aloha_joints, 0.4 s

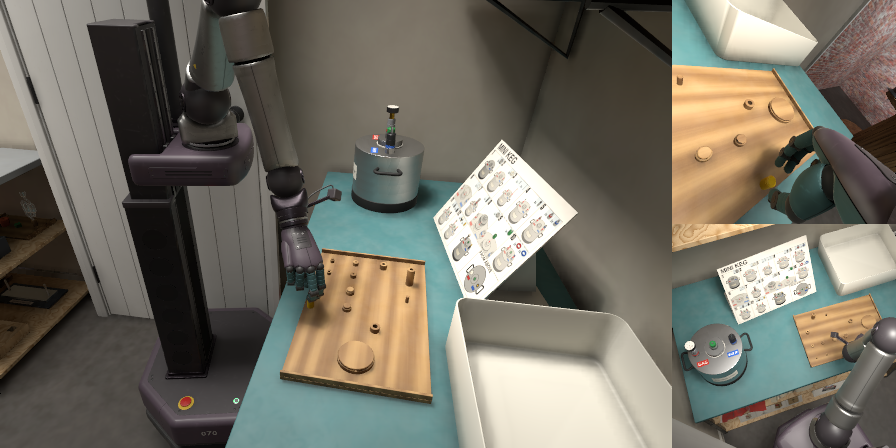R joints 63 47 13 125 35 -33 -21, 306 -340 840, 0 1 -100, 30 -95 0, 27, tips 15 26 124, 24 68 125, 6 68 125, -10 40 66, -21 39 59. Torso joints 735. Base. Camera 290 -996 1394, 9 85 -51, 100 -8 4
[1.091, 0.819, 0.226, 2.180, 0.618, -0.578, -0.370, 0.28, 0.015, 0.026, 0.124, 0.024, 0.068, 0.125, 0.006, 0.068, 0.125, -0.010, 0.040, 0.066, -0.021, 0.039, 0.059, 0.735, 0.000, 0.000, 0.000]

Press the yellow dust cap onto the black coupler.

[1.096, 0.878, 0.231, 2.160, 0.588, -0.613, -0.349, 0.27, 0.015, 0.026, 0.124, 0.024, 0.068, 0.125, 0.006, 0.067, 0.126, -0.010, 0.040, 0.067, -0.021, 0.039, 0.059, 0.735, 0.000, 0.000, 0.000]
